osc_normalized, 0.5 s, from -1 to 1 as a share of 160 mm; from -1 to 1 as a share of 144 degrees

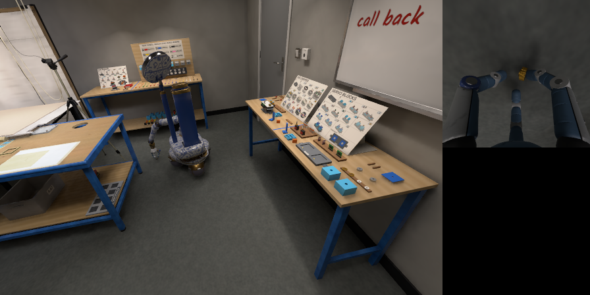R 404 408 28, 0 1 -100, -36 93 1, 38, tips 0 -27 146, 24 14 147, -24 13 147. Base. Camera -1899 305 1392, 80 -29 -53, -39 -91 -9

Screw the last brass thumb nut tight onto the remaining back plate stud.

[0.024, -0.024, 0.019, 0.000, 0.000, 0.000, 0.45, 0.000, 0.000, 0.000, 0.000, 0.000, 0.000, 0.000, 0.000, 0.000, 0.000, 0.000, 0.000]
